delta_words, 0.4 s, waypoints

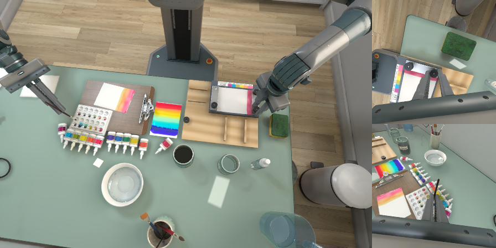R -456 630 267, 42 73 -53, -78 0 -62, 5. L 280 714 304, 0 100 0, 31 0 -95, 25. Base. Camera 770, -1 95 32, 100 1 0

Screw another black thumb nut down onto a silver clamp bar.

R right 0 close 5 L right 0 cw 66 close 6 B500500500
